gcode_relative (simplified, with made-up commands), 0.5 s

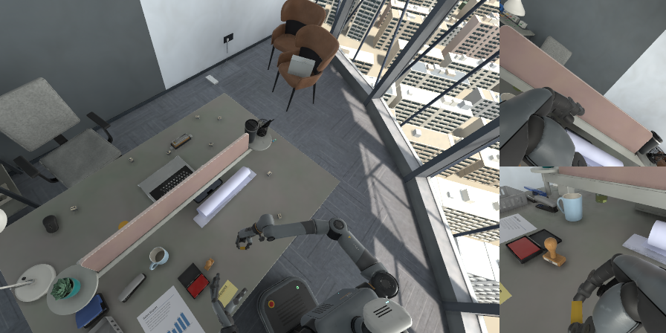R 530 213 89, -50 31 -81, 68 72 -14, 11, tips 16 27 123, 25 65 125, 6 44 66, -13 41 58. L 388 360 389, 61 -76 -24, -78 -63 3, 96, tips 17 13 122, 29 -106 123, 6 -107 125, -18 -107 121. Base. Camera 376 390 1358, 41 -30 -86, -45 -89 10

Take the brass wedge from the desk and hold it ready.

T1 G91 G1 X0.1 Y-0.2 Z106.5 A0.0 B0.0 C0.0 S0.0
T1 M100 (middle) 0.0 1.0 -1.4
